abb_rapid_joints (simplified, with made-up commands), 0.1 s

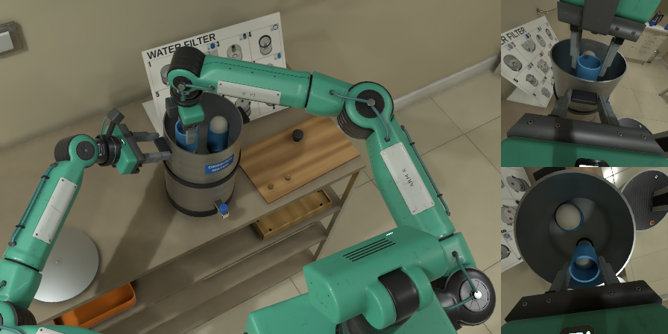R joints 109 -3 -102 58 -67 89 -30, 657 104 298, 0 0 -100, -100 1 0, 52. L joints 72 54 -66 95 127 -56 127, 645 176 275, 15 -87 -47, -99 -17 0, 50. Torso joints 638. Base. Camera -99 349 1374, 48 -27 -84, -36 -93 10
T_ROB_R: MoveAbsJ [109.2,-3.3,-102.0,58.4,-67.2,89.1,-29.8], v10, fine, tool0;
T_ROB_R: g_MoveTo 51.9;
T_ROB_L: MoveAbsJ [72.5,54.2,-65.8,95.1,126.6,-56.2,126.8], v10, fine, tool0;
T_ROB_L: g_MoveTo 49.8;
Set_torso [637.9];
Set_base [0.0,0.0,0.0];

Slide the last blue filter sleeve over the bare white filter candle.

T_ROB_R: MoveAbsJ [106.8,-2.9,-103.1,60.1,-68.8,86.4,-28.8], v200, fine, tool0;
T_ROB_R: g_MoveTo 42.2;
T_ROB_L: MoveAbsJ [72.5,54.2,-65.8,95.0,126.6,-56.3,126.8], v10, fine, tool0;
T_ROB_L: g_MoveTo 39.7;
